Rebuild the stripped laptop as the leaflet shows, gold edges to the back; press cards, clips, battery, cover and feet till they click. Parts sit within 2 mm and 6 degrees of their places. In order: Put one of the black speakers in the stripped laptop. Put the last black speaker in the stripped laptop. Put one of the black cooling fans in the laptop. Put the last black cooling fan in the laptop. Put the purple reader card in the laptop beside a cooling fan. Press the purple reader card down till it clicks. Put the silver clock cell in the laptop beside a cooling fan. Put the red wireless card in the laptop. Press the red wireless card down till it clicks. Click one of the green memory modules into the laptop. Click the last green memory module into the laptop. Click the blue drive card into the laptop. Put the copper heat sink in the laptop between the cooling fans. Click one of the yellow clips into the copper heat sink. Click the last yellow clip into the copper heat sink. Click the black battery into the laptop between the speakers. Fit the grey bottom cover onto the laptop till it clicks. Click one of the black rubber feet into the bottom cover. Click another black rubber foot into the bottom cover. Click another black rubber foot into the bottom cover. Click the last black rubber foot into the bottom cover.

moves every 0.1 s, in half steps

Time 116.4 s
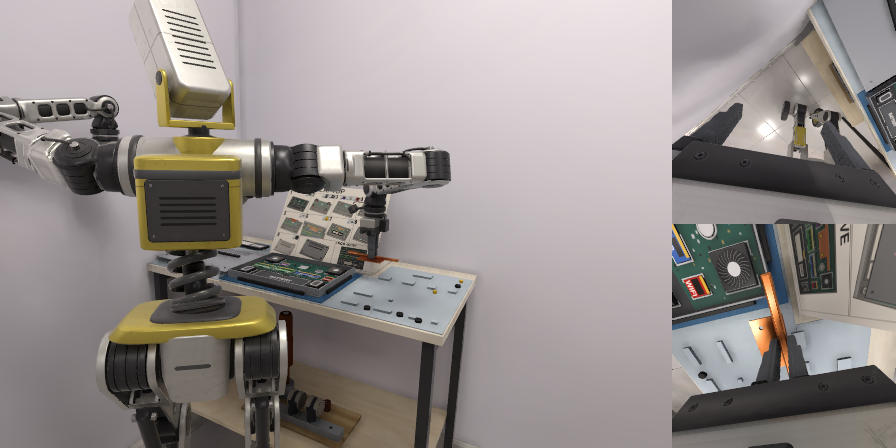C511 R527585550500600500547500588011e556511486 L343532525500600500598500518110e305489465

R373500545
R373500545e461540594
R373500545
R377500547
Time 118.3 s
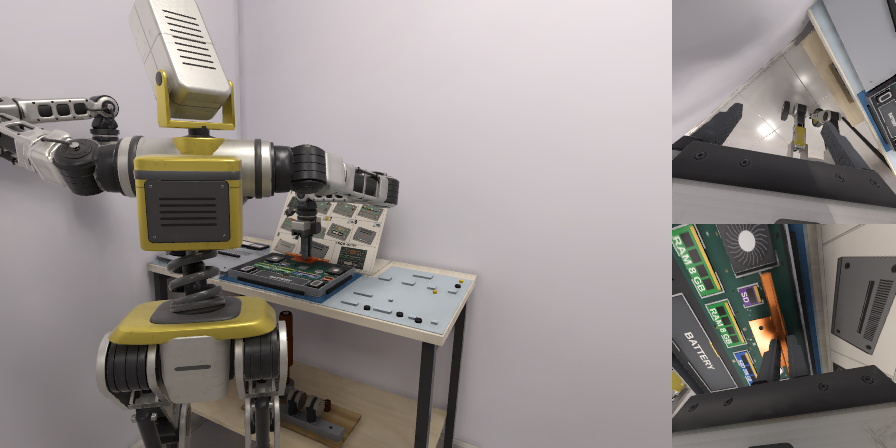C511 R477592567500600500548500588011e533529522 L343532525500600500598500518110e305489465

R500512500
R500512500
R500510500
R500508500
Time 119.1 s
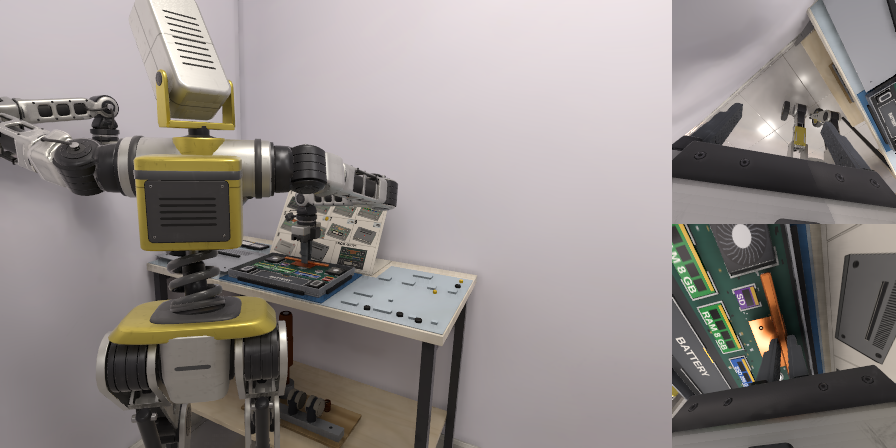C511 R477596567500600500548500588011e533531522 L343532525500600500598500518110e305489465

hold
hold
hold
R500502500
R500506500
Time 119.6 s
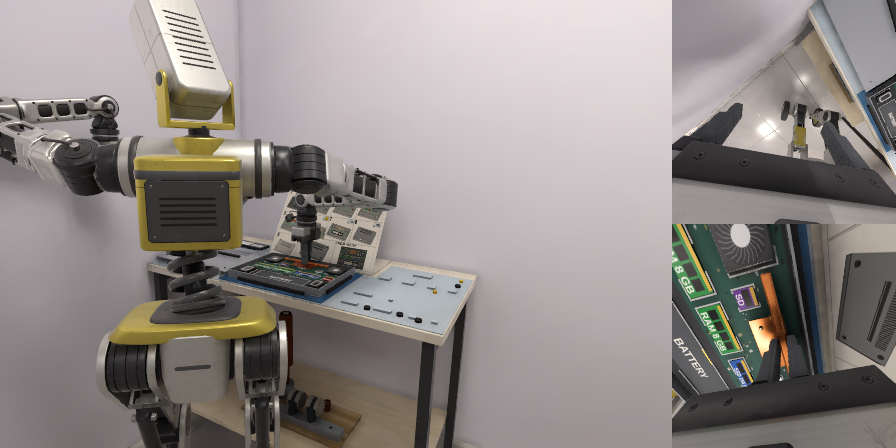C511 R477597567500600500548500588011e532531522 L343532525500600500598500518110e305489465

R500508500
R500508500
hold
hold
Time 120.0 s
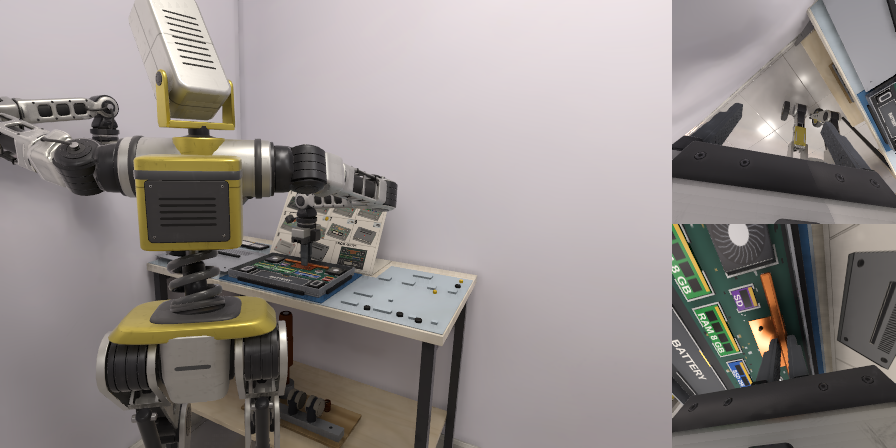C511 R477598567500600500548500588011e532532522 L343532525500600500598500518110e305489465

R500502500500500500510
R500498500500500500506
R500484500
R502464501
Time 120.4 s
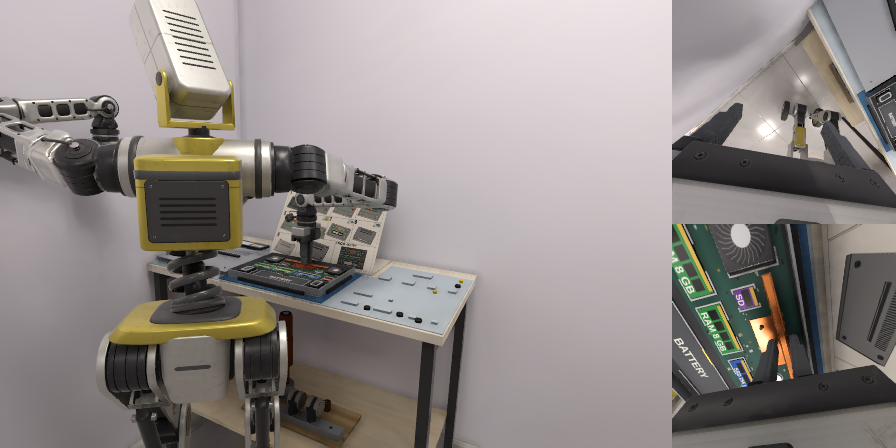C511 R477596567500600500548500588017e532531522 L343532525500600500598500518110e305489465

R502448501
R500440500
R498448499
R500464500
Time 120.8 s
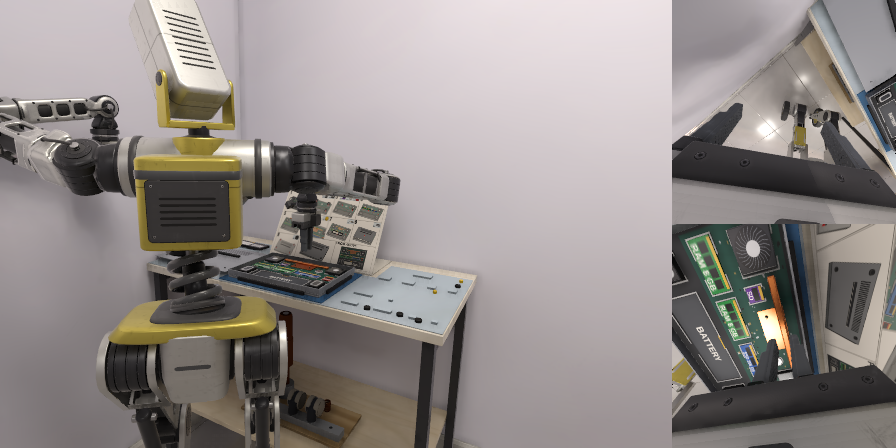C511 R477584567500600500548500588017e534527522 L343532525500600500598500518110e305489465

R500482500
R500494500
hold
hold
B500500504
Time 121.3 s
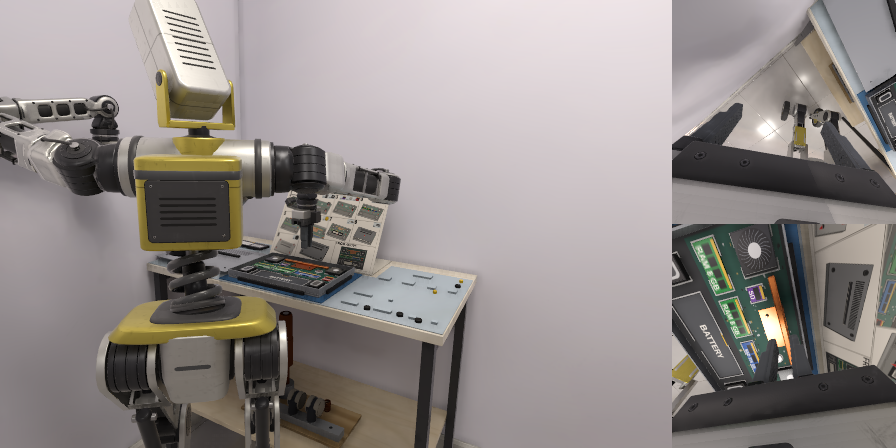C511 R477583568500600500548500588017e534527522 L343532525500600500598500518110e305489465

B500500514
B500500523
L498500499 B500500521
L500500500
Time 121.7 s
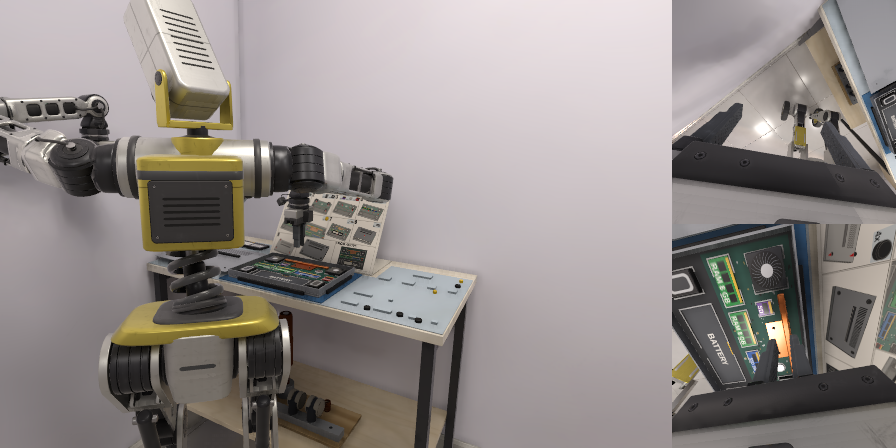C511 R470583570500600500543500590017e530527528 L338532520500600500597500524110e304489458

hold
hold
hold
hold
R520500493
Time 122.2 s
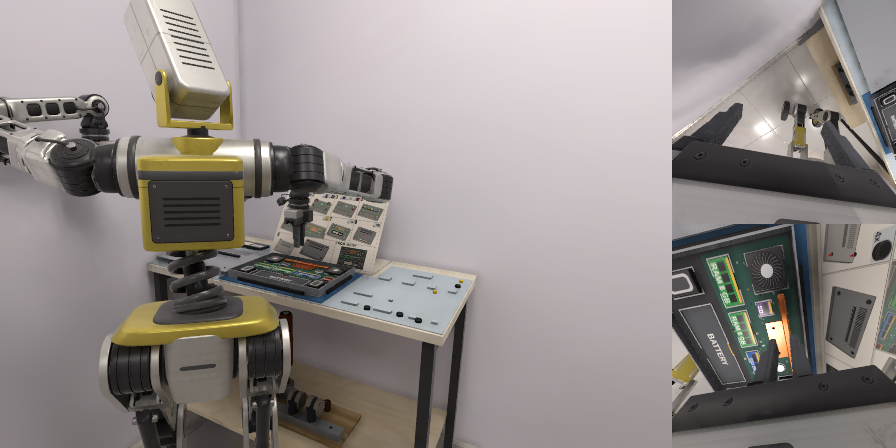C511 R471583570500600500543500590017e530527528 L339532520500600500597500523110e304489458

R543502482500498500505
R569502471
R589504464500498500500
R606504458500498500500
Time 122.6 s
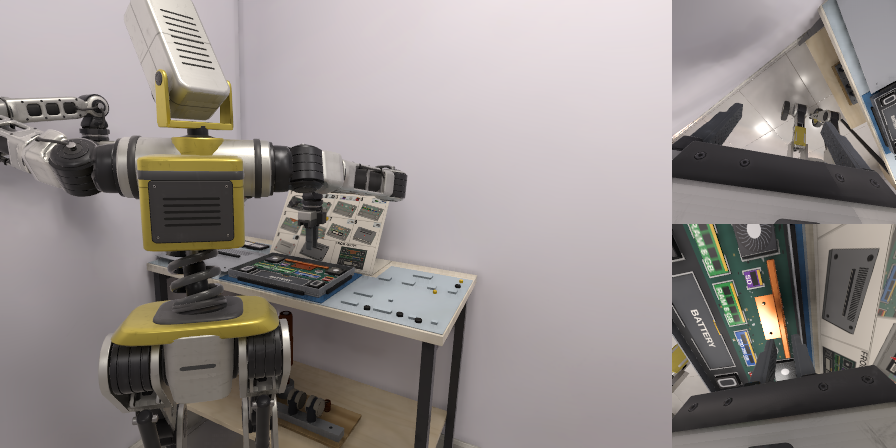C511 R485583564500600500542500591022e540524518 L339532520500600500597500523110e304489458

R615504452500496500500
R618504451
R615504452498496499500
R617504453
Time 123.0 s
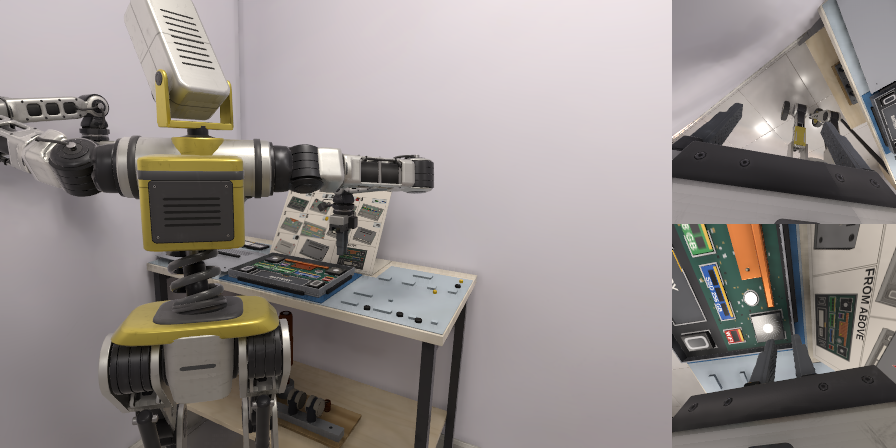C511 R510584554500600500540500592022e552514498 L339532520500600500597500523110e304489458

R617504453500496500500
R617504453
R617504453500498500500e508462430
R617504453500496500500e503472437
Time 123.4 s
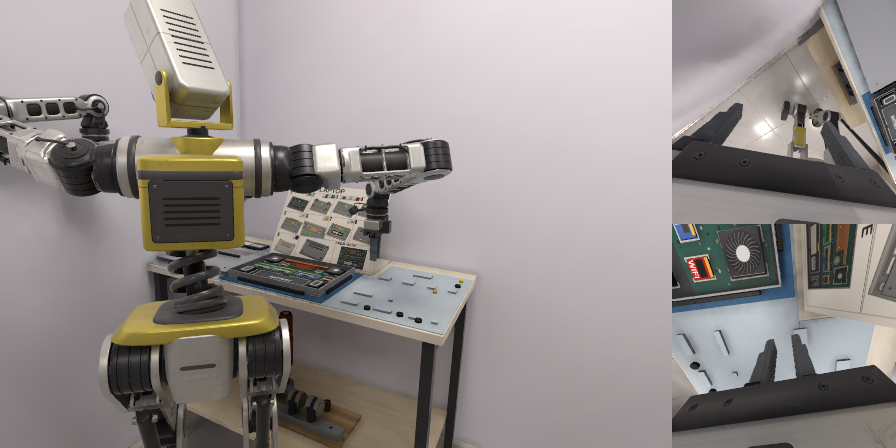C511 R535585544500600500538500593022e556504480 L339532520500600500597500523110e304489458

R617504453500496500500
R619504454
R620504461499496497500
R621504476
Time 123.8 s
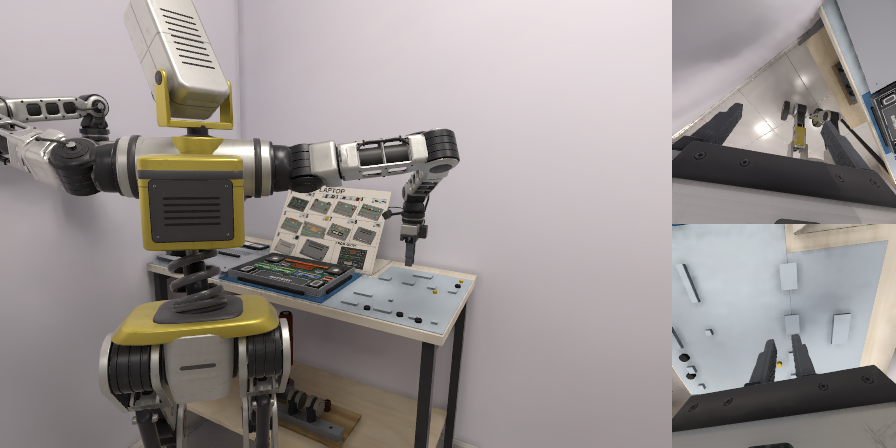C511 R561586535500600500535500594022e556499471 L339532520500600500597500524110e304489458

R622502494500496500500
R622502517500496500500
R617502537500496500500
R597506544
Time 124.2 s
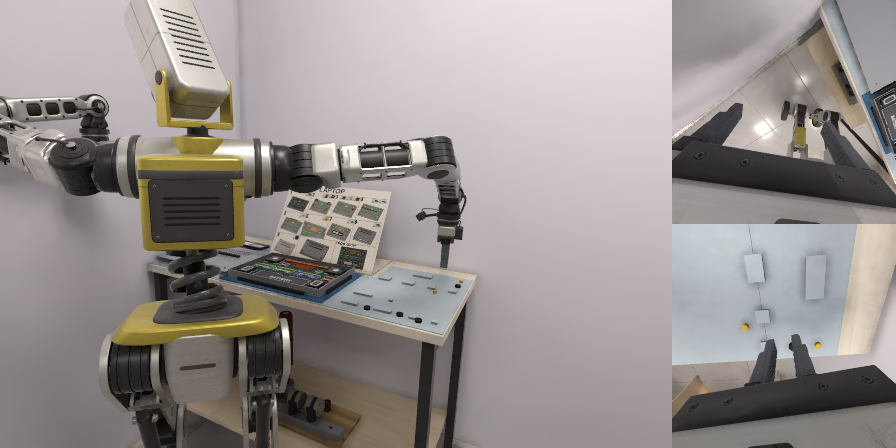C511 R587587538499600500533500594022e556505479 L339532520500600500597500523110e304489458

R578510543501498498500
R558516533
R538522523501498498500
R518522514
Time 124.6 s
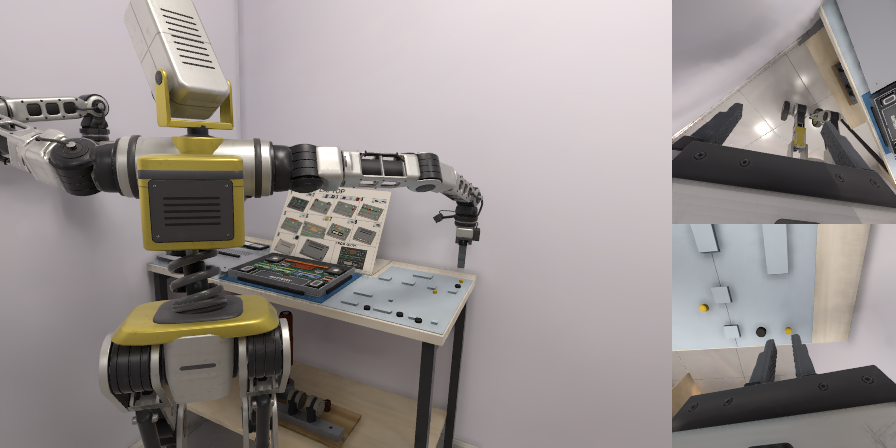C511 R600589544499600500532500595022e553514495 L339532520500600500597500523110e304489458

R508512507
R503504503
hold
hold
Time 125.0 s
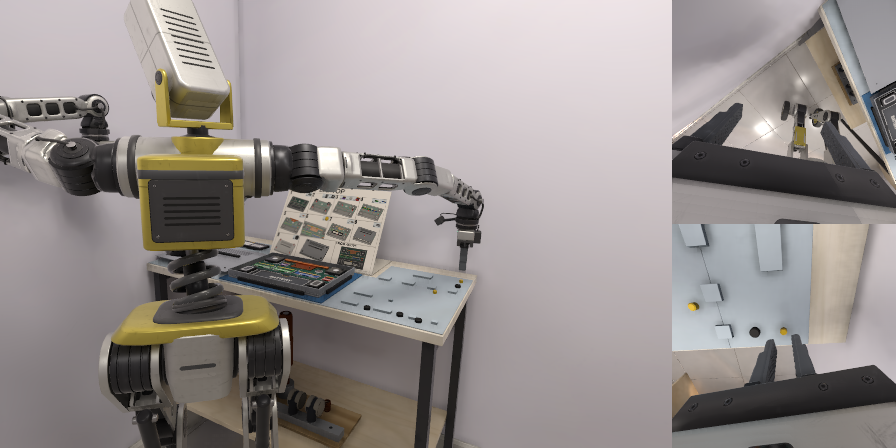C511 R602591546500600500532500595022e552516497 L339532520500600500597500523110e304489458

R500502500
hold
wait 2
R500516500
R500532500
